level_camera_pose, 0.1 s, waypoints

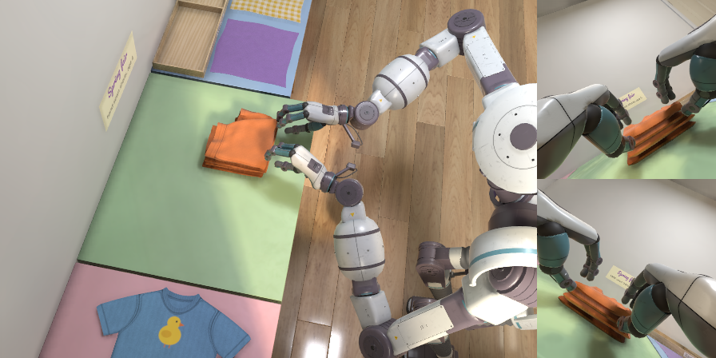R 147 1552 1145, -82 58 -2, -58 -82 -1, 28, tips 21 32 153, 30 81 155, 6 81 154. L 115 1549 1015, -73 58 37, 52 82 -25, 25, tips 22 -35 153, 30 -81 155, 6 -81 154. Base. Camera 2389, 5 85 52, 100 -6 0
R537888536418558498442418499028t500500500i500500500m500500500 L529887504427558537552582475025t500500500i500500500m500500500 B500500500

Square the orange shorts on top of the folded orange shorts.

R542887535418558497442418498030t500501500i500502500m500501500 L534887503427558536552582475029t500501500i500498500m500498500
